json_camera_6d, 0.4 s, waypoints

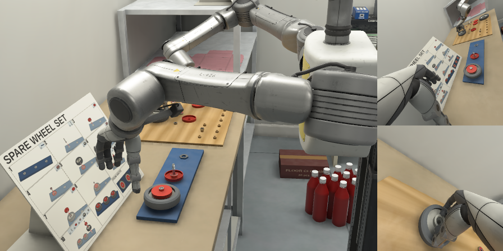R -126 -50 1774, 2 91 41, -92 -14 37, 15, tips 16 29 122, 18 72 123, 7 47 69, -11 46 61. L -132 102 956, 3 91 41, 55 32 -77, 104, tips 9 10 133, 25 -112 135, 6 -113 135, -11 -113 131. Base. Camera 708, -4 -91 -41
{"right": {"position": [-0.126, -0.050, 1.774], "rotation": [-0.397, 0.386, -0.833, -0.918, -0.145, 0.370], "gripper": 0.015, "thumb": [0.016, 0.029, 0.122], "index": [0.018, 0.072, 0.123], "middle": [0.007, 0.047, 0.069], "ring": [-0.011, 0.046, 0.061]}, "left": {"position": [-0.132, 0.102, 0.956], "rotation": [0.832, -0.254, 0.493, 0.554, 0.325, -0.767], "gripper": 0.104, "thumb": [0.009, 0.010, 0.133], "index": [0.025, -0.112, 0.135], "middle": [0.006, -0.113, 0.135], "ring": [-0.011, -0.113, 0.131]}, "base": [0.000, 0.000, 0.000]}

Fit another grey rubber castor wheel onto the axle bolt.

{"right": {"position": [-0.117, -0.045, 1.721], "rotation": [-0.396, 0.384, -0.834, -0.918, -0.150, 0.367], "gripper": 0.001, "thumb": [0.017, 0.041, 0.119], "index": [0.020, 0.060, 0.119], "middle": [0.007, 0.048, 0.067], "ring": [-0.011, 0.046, 0.060]}, "left": {"position": [-0.132, 0.101, 0.955], "rotation": [0.832, -0.253, 0.494, 0.554, 0.325, -0.767], "gripper": 0.104, "thumb": [0.009, 0.010, 0.133], "index": [0.025, -0.112, 0.135], "middle": [0.006, -0.113, 0.135], "ring": [-0.011, -0.113, 0.131]}, "base": [0.000, 0.000, 0.001]}
